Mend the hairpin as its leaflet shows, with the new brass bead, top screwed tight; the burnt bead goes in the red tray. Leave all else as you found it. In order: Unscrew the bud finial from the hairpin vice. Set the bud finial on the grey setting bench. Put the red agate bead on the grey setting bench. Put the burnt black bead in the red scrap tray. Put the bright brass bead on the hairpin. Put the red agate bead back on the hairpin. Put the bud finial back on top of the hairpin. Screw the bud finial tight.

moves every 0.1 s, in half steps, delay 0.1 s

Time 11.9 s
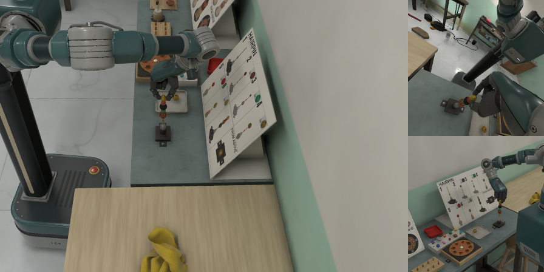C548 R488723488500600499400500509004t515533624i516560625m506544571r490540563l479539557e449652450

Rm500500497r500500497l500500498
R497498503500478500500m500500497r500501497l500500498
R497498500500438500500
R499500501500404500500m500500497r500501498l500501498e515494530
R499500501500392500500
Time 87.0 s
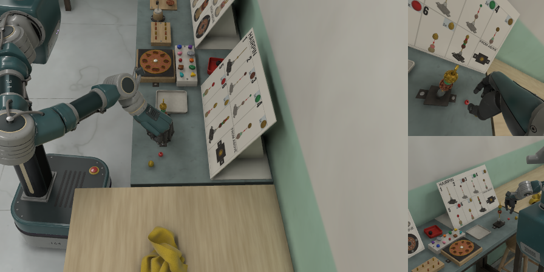C548 R487749467501600503597500476015t515526624i516568626m506543574r490540566l479539560e408685410

R499518496496488501500
R500510497497494500500
R500504500500496500500
R500502503500498500500
hold
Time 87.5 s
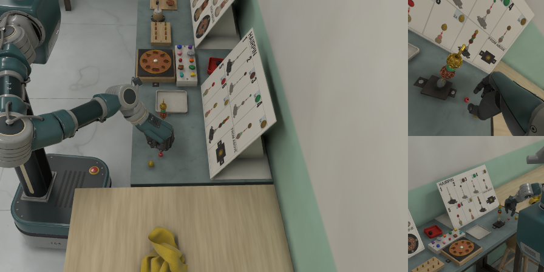C548 R487754465499600500599501486015t515526624i516568626m506543574r490540566l479539560e407687409

hold
hold
R499518501t500501500i500499500
R500534503
R500540503
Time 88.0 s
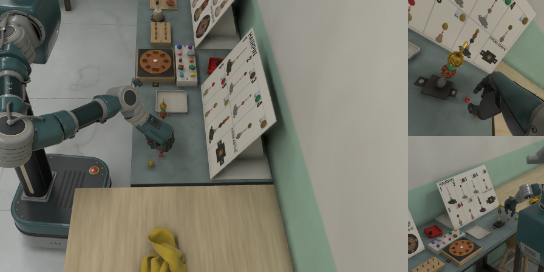C548 R487756465499600500599501487014t515526624i516568626m506543574r490540566l479539560e407687409

R501530504e507500502
R500522503
R499516504
R497510503
hold
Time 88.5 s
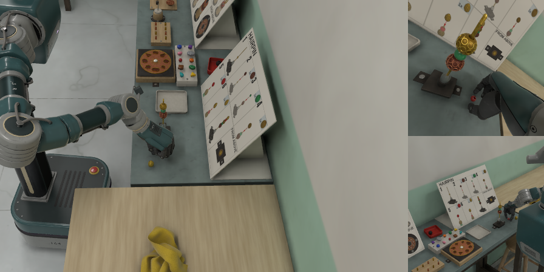C548 R488763465499600500599501487014t515527624i516568626m506543574r490540566l479539560e410688410

Ri499500500
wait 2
R497498500500502500500t500505500i500494500
R499498499
R500498500500502500500t500505500i501493500
R500500503t500504500i501493500
Rt500504500i501493500
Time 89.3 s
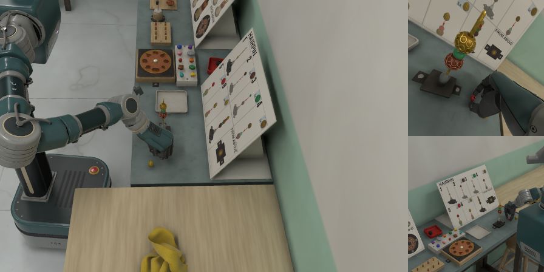C548 R488763465499600500599501486006t515531624i515562626m506543574r490540566l479539560e410688410

Rt500501500i500497499
Rt500505498i501494497m500500499r500500499l500500499
Rt500508498i501492497m500500497r500500497l501500497
hold
Rt501508498m500500497r500500497l501500497
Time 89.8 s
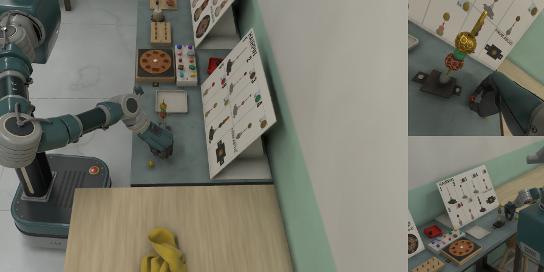C548 R488763465499600500599501485003t515532624i516558625m506544573r490540565l479539559e410688410

Rm500500497r500500497
Rm500500497r500500497l500500498
hold
R499488501m500500497r500501497l500501498
R499468501
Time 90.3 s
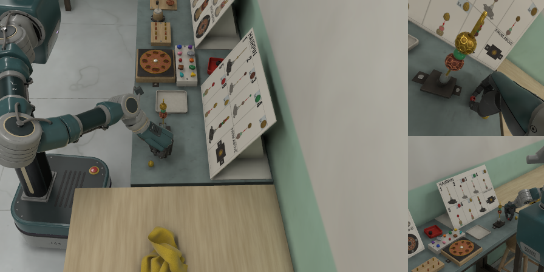C548 R488763465499600500599501485003t515533624i516558626m507544569r490540561l479539555e410688410

R499446504500502500500
R498428510500506500500m500501498r500501499l500501499
R500416514500512500500
R501402521500516500500
R501394527499520501500e525464509
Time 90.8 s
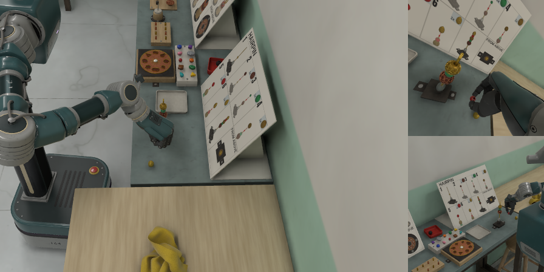C548 R488750466499600500598501481003t515533624i516558626m507545565r490541558l478541553e409685410

R501390530499522501500e534456515
R501396541500522500500e543452522
R499406557500522500500e557448534
R500422572500522500500e571444545
R501438579499520501500
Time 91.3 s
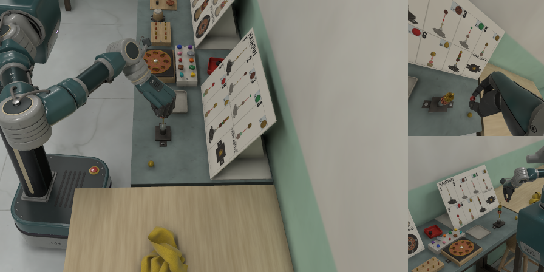C548 R488724475499600500593501464003t515533624i516558626m507545565r490542558l478541553e418674415

R500466566499514501500
R498496538500508500500
R497516514
R497518503
R499510504
